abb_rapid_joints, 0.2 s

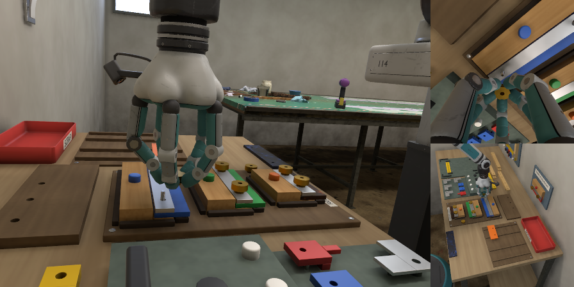R joints -16 47 92 0 41 -164, 621 159 61, 0 -1 -100, -100 0 0, 18, tips 0 -17 145, 16 -6 146, 10 14 145, -11 14 146, -16 -5 146. Torso joints 782. Base. Camera 672 543 195, -24 -94 -23, -97 23 8
MoveAbsJ [-15.9,47.0,91.6,-0.4,41.5,-163.7], vmax, fine, tool0;
g_MoveTo 18.2;
Set_thumb [0.0,-16.7,145.3];
Set_index [16.4,-6.1,145.6];
Set_middle [10.3,13.7,145.4];
Set_ring [-10.5,14.0,145.6];
Set_little [-16.4,-5.2,145.6];
Set_torso [782.4];
Set_base [0.0,0.0,0.0];

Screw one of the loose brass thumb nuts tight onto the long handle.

MoveAbsJ [-15.4,47.6,90.6,-0.4,41.8,-164.1], vmax, fine, tool0;
g_MoveTo 3.4;
Set_thumb [0.0,-5.9,139.4];
Set_index [0.7,-0.2,135.9];
Set_middle [0.6,1.9,136.8];
Set_ring [0.2,1.8,136.6];
Set_little [-0.7,-0.7,136.0];
Set_base [-0.1,0.1,0.0];
